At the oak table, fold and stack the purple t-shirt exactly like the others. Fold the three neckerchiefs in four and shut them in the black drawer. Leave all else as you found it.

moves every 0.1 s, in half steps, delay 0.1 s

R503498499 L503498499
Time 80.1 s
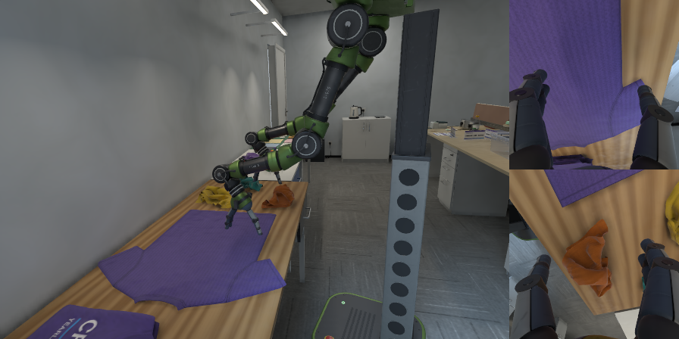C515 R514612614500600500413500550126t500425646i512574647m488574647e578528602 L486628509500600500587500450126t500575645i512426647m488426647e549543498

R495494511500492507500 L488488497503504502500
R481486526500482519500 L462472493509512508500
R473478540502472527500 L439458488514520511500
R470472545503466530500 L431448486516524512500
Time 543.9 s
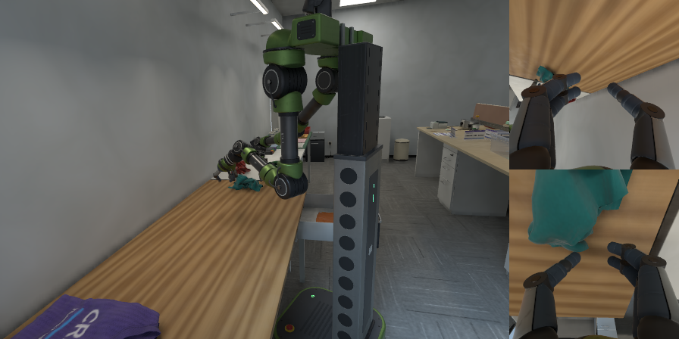C515 R506640705500600500512500599039t500471645i512527647m488527647e556554656 L459607603481579559404497472038t500528645i512473646m488473646e534586507

R501532498e497534501 L501534498e498538503
hold
hold
hold
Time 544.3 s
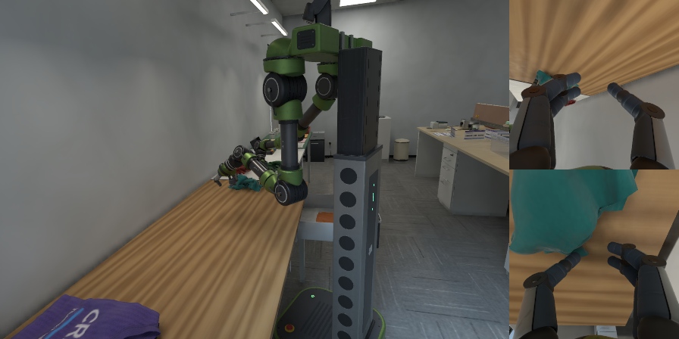C515 R506644706500600500512500599039t500471645i512527647m488527647e556559656 L459611603481579559404498472038t500528645i512473646m488473646e534590507

hold
hold
hold
R501502494502502501500
R503506492501506503500
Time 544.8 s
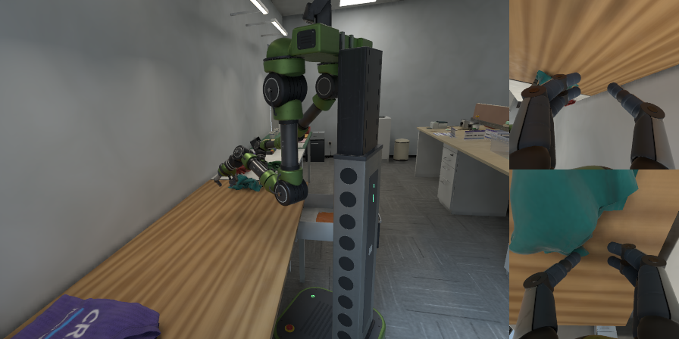C515 R506644705500600500512500599039t500471645i512527647m488527647e556559656 L459611603481579559404498472038t500528645i512473646m488473646e534590507

R504510490501510503500
R504510490500512504500
R504510490501512503500
R503510492501512506500
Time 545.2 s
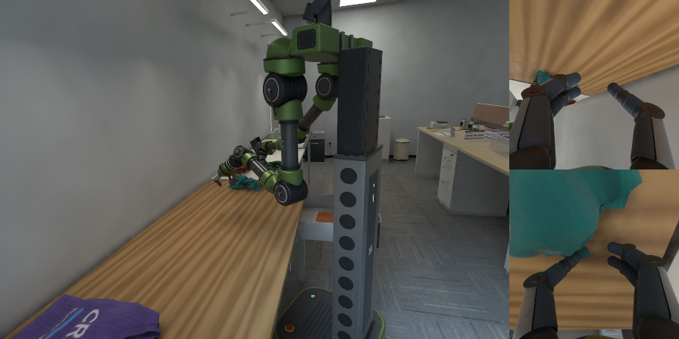C515 R506646704498600500518500598039t500471645i512527647m488527647e558563654 L459611603481579559404497472038t500528645i512473646m488473646e534590507

R503512492501512506500
R503510492501512506500
R503506492
hold
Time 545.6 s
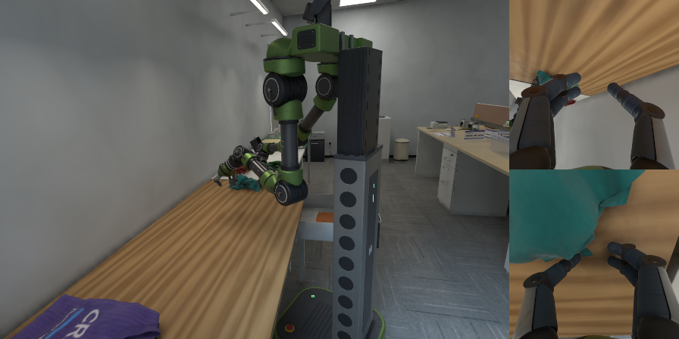C515 R507648703495600501525500597039t500471645i512527647m488527647e561566652 L459611603481579559404498472038t500528645i512473646m488473646e534590507

hold
hold
R501500498
R501504498
R501506498
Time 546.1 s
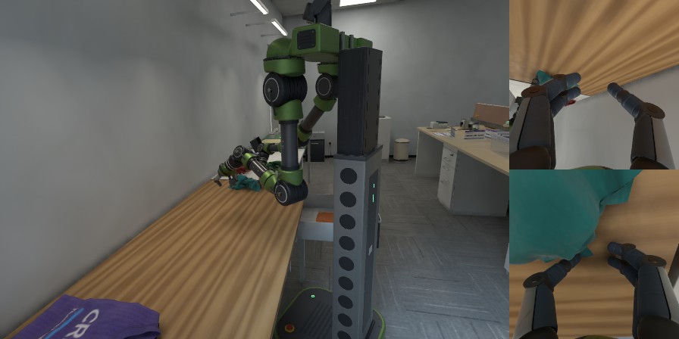C515 R507649703495600501525500597039t500471645i512527647m488527647e561566652 L459611603481579559404498472038t500528645i512473646m488473646e534590507

R501506498
R501508498
hold
hold
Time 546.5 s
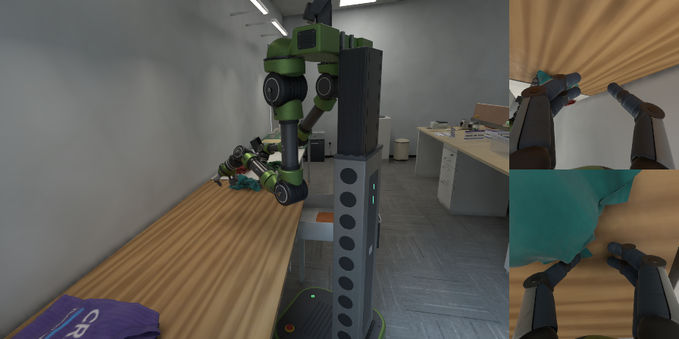C515 R507649703495600502525500597038t500471645i512527647m488526646e560565652 L459611603481579559404497472038t500528645i512473646m488473646e534590507

Rt500501500
hold
Rm500502501
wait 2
R501506498t500505500i500495500m500497501
R502506501m500496501
R504506505i500495500
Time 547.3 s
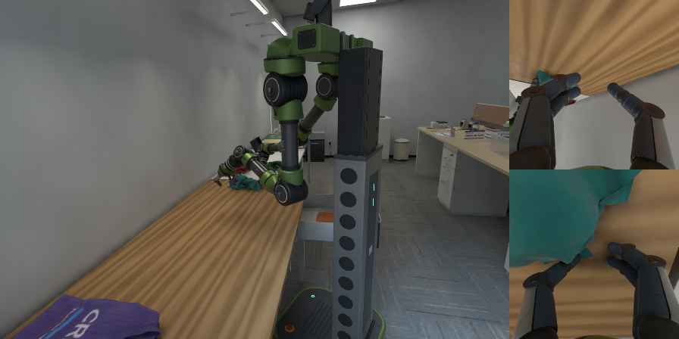C515 R507649703495600502525500597035t500473645i512525647m488526646e560564653 L459611603481579559404498472038t500528645i512473646m488473646e534590507

R504506505t500504500i500495500m500496500
R504506505t500504500i500495500m500496500
R504506505t500504500i500495500m500496500
R506506506t500504500i500495500
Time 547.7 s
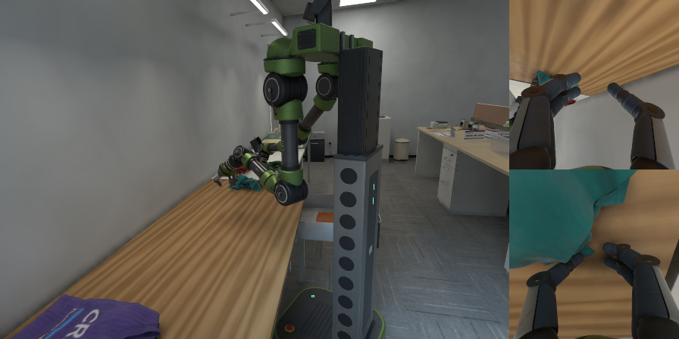C515 R507649705495600501525500597026t500477645i512519647m488521646e560563654 L459611603481579559404498472038t500528645i512473646m488473646e534590507

R505506508t500504500i500495500m500497501
R505506508t500504500i500495500m500497501
R506506509t500505500i500495500m500497501
R506506509i500495500m500497501
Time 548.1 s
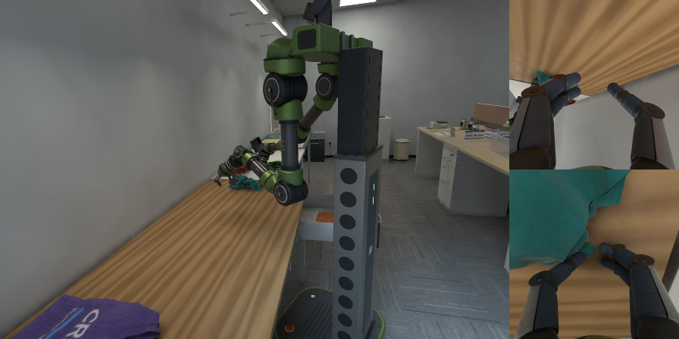C515 R507649706495600501525500597018t500479645i512514647m488516646e559561656 L459611603481579559404498472038t500528645i512473646m488473646e534590507

R506508509t500505500i500495500m500497501
R506506506i500495500m500497501
Rt500505500i500495500m500497501
Rt500505500i500494500m500496501
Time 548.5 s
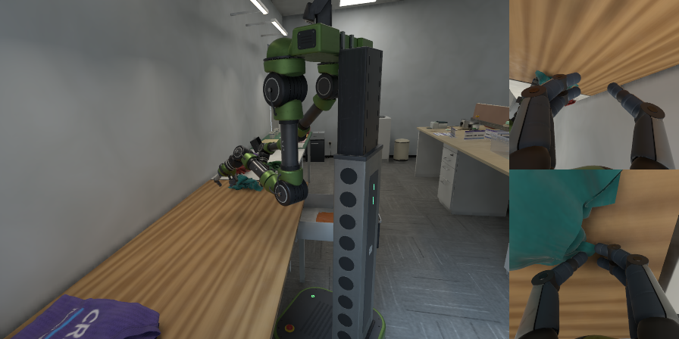C515 R508649707495600501525501597009t500483645i512508647m488510646e558559658 L459611603481579559404498472038t500528645i512473646m488473646e534590507

Rt500505500i500494500m500496501
Rt500505500i500494499m500496500
Rt500505500m500495500
Rt500505500i500498500
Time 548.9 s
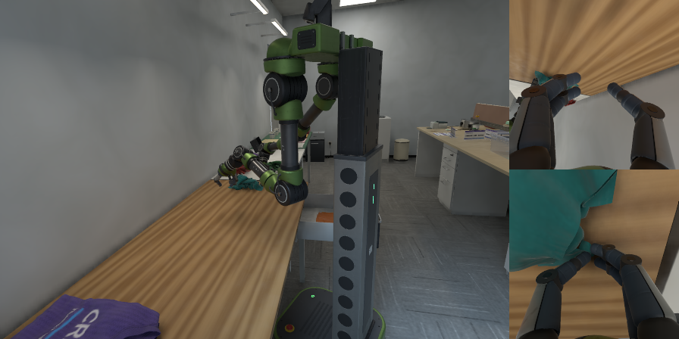C515 R508649708495600501525500597000t500488645i512501647m488506646e559559658 L459611603481579559404498472038t500528645i512473646m488473646e534590507

Rt500505500m500496500
Rt500505500m500496500
Rt500506500
Rm500498500
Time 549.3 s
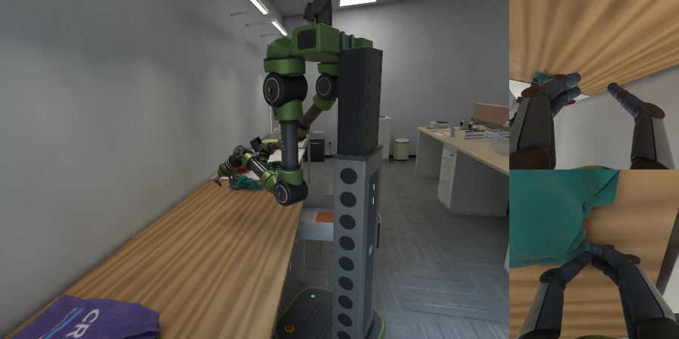C515 R508649708495600501525500597000t500490646i512503648m488501647e559559658 L459611603481579559404498472038t500528645i512473646m488473646e534590507

Rt500507499
Rt500501499i500504499m500506500
R511508502t500492498i500514498m500515500
R517506506501502498500t500481498i500520497m500521501
R522502507t500478498i500521498m500518499
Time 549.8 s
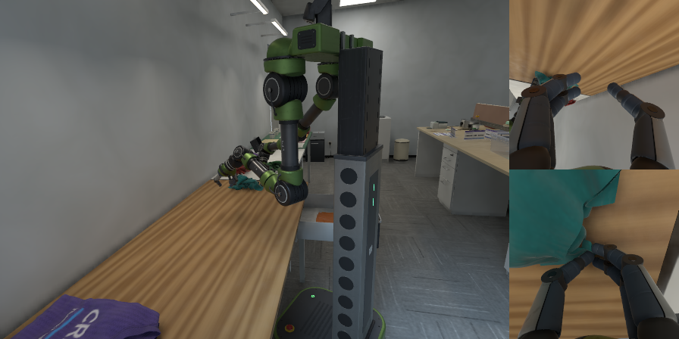C515 R508649708495600501525500597003t500489645i512510646m488507646e559560658 L459611603481579559404498472038t500528645i512473646m488473646e534590507

R524500503501504498500t500478498i500514500m500522500
R524500503t500484498i500507501m500522500
R524500503503502499500t500498501m500518500
R523500505503502499500t500505503m500513501
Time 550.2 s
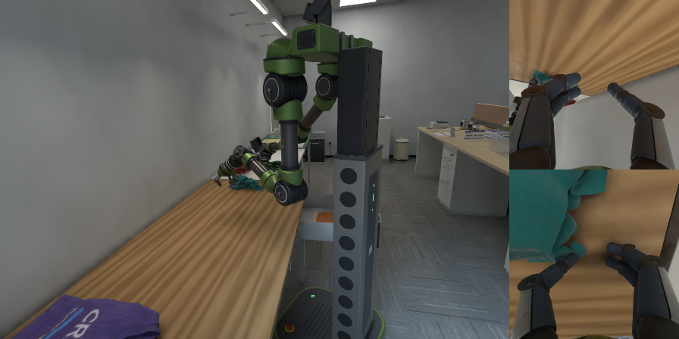C515 R512649709496600502527500596047t500464643i512527646m488530645e562562656 L459611603481579559404497472038t500528645i512473646m488473646e534590507

R521500504t500508502m500506500
R523500505501502498500t500501500i500499500m500504500
R523502505501502498500t500510497i500490498m500490499
R522500507502504497500t500518495i500484496m500480498
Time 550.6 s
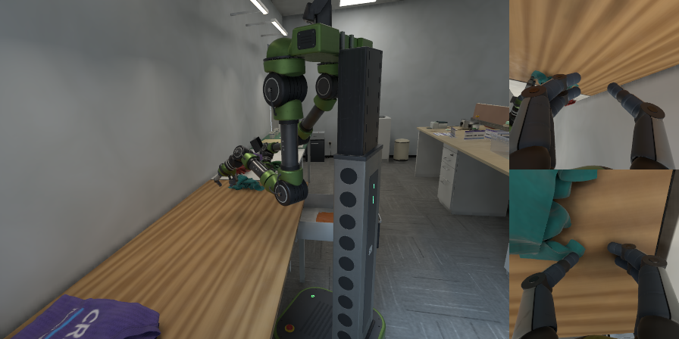C515 R515649710496600502528499596047t500469645i512527646m488538645e564564656 L459611603481579559404498472038t500528645i512473646m488473646e534590507

R522500507t500521494i500483495m500478497
R523498505t500514496i500487497m500484498
R521500504503502499500t500487505i500514504m500505503
R521502501t500483506
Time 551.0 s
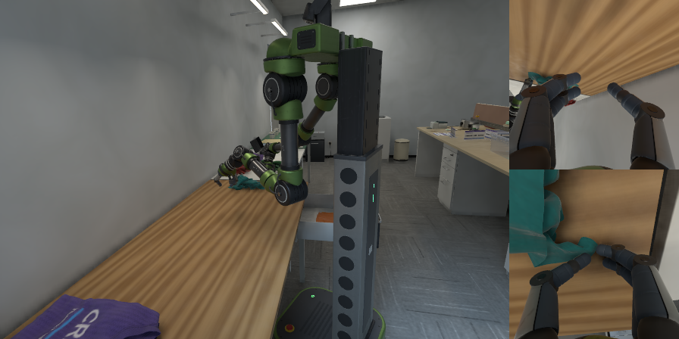C515 R519650712498600503529498596007t500489639i512509642m488516643e566566655 L459611603481579559404497472038t500528645i512473646m488473646e534590507

R519504500501502498500
R519508496501502498500t500491502m500506501
R520508494501504498500t500493502i500502500m500504501
R523506493t500493502m500503500
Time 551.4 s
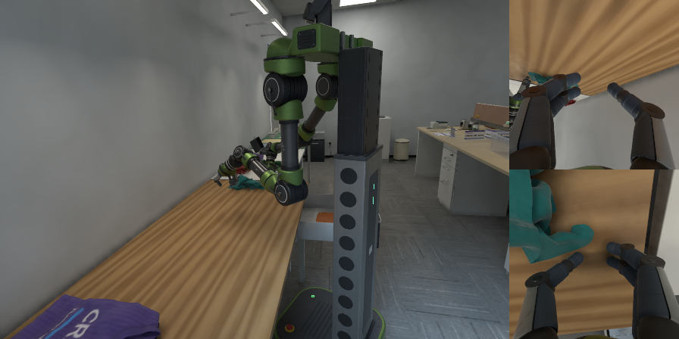C515 R521649713498600504531497595035t500475644i512527647m488527647e568567654 L459611603481579559404498472038t500528645i512473646m488473646e534590507

R523506493t500493502m500501500
R518508494501502498500m500499500
hold
hold
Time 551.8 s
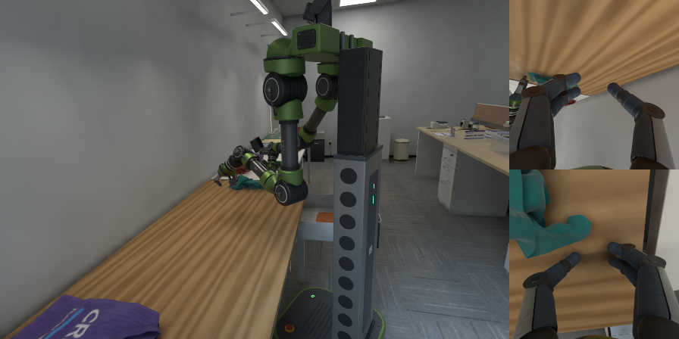C515 R524649712498600504533497594039t500471645i512527647m488528647e569569653 L459611603481579559404498472038t500528645i512473646m488473646e534590507

hold
Rt500497502
hold
R499492497498508499500t500492501i500505500m500505500
R498480496497520498500
R495468497496534500500t500492500m500504500
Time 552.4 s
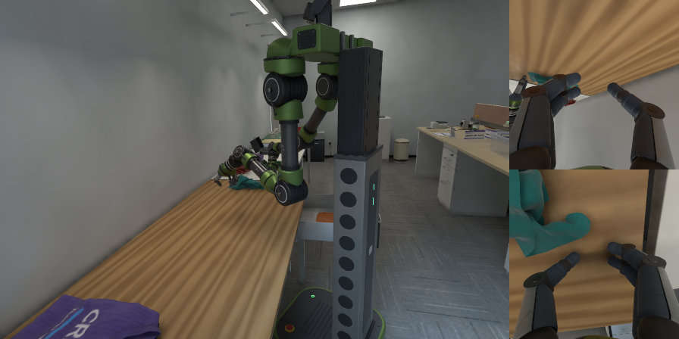C515 R524649712498600503535498594045t500467646i512529647m488529647e570569652 L459611603481579559404498472038t500528645i512473646m488473646e534590507

R492464497496540500500t500500499
R489470498496544500500t500503499
R488478497496544500500t500504500
R485484498497546501500t500503500
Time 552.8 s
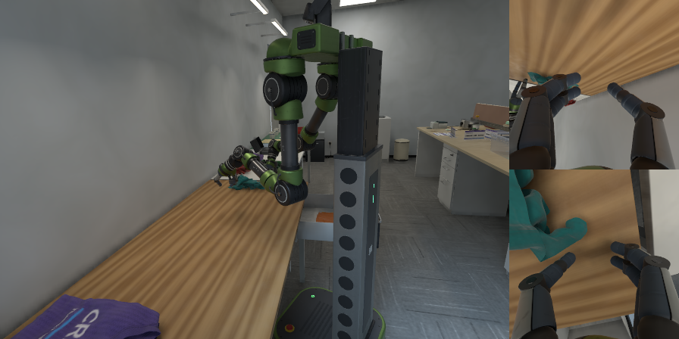C515 R523643712500600501556500583050t500465646i512532647m488532647e571571650 L459611603481579559404497472038t500528645i512473646m488473646e534590507

R484486499500546500500
R485488498500544500500
R485490498500544500500
R485490498500544500500
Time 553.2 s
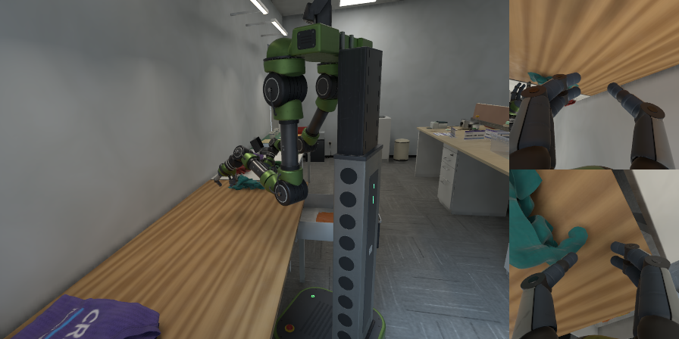C515 R520641712500600500576500565048t500467646i512532647m488532647e573574647 L459611603481579559404498472038t500528645i512473646m488473646e534590507

R485492498500546500500
R484492499500546500500
R487494499500544500500
R487496499500544500500
